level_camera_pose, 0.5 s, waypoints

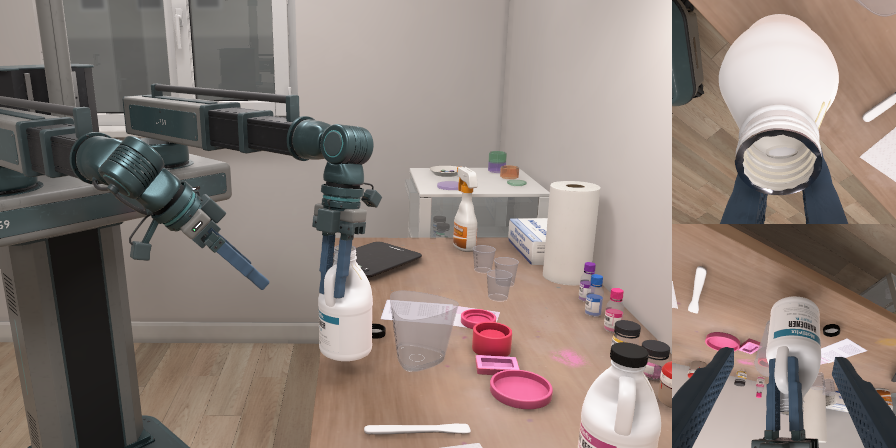R -135 342 900, 61 75 28, -42 0 91, 80. L -11 399 964, -11 98 -15, 80 0 -60, 19. Camera 570, 0 29 96, 100 1 0
R466586475561575528458500591080 L497600491489598485580500440019

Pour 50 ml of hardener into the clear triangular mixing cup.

R466586475560575528458500591080 L499599490486597480581500442000
